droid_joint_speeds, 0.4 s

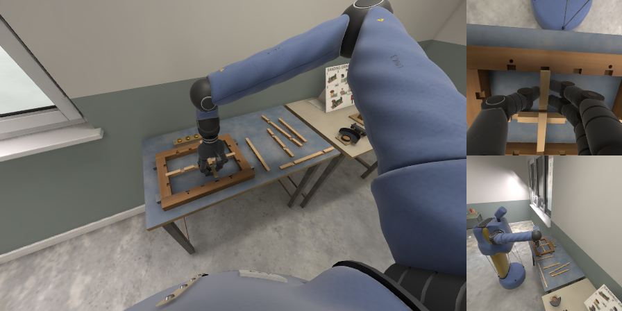R joints 106 17 -109 121 -69 6 84, 578 44 73, -1 3 -100, -31 95 3, 9, tips 0 -17 176, 15 15 178, -15 15 177. Torso joints 629. Base. Head -5 47. Camera 136 -10 643, 67 -6 -74, -8 -100 0

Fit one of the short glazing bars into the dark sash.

[-0.04, -0.01, -0.02, -0.01, 0.01, -0.04, 0.00, 1.00, 0.000, 0.000, 0.000, 0.000, 0.000, 0.000, 0.000, 0.000, 0.000, 0.000, 0.000, 0.000, 0.000, 0.00, 0.00]
